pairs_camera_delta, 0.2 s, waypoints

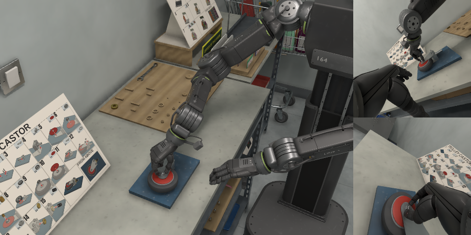R -45 174 1200, 0 79 61, -90 26 -35, 5, tips 13 27 104, 13 52 105, 5 38 59, -8 34 52, -18 34 47. L 152 189 1104, -29 74 61, 95 30 9, 81, tips 13 10 103, 18 -89 104, 3 -90 105, -11 -90 102, -24 -88 86. Base. Camera 938, 0 -79 -61

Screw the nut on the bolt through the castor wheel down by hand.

R: position x=+0 y=-1 z=-1 rotation rx=+0.0 ry=+0.0 rz=+0.2 grip=-5 thumb thumb_x=-12 thumb_y=+6 thumb_z=+0 index index_x=+11 index_y=-4 index_z=+0 middle middle_x=+0 middle_y=+0 middle_z=+0 ring ring_x=+0 ring_y=+0 ring_z=+0 little little_x=+0 little_y=+0 little_z=+0 | L: position x=+0 y=+0 z=+0 | base forward=+0 left=+0 turn_left=-0.1
